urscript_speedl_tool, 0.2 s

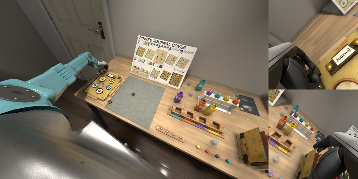R 446 368 40, 0 100 0, 56 0 83, 96, tips 15 -12 123, 21 106 124, 4 106 125. L -250 575 652, 0 100 0, -48 0 -88, 7, tips 18 -31 107, 18 -61 109, 7 -44 68. Base. Head 34 51. Camera 598, 0 78 63, 100 0 0

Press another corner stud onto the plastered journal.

speedl(in_tool([0.000, 0.000, 0.000, 0.00, 0.00, 0.00]), a=5) # right
rq_move(0) # right
set_thumb([0.000, 0.000, 0.000]) # right
set_index([0.000, 0.000, 0.000]) # right
set_middle([0.000, 0.000, 0.000]) # right
speedl(in_tool([0.002, 0.000, -0.003, -0.01, 0.00, -0.02]), a=5) # left
rq_move(255) # left
set_thumb([0.004, -0.010, -0.004]) # left
set_index([0.004, 0.010, -0.004]) # left
set_middle([0.000, -0.001, -0.005]) # left
set_base([0.000, 0.000, 0.00])
set_head([0.00, 0.00])
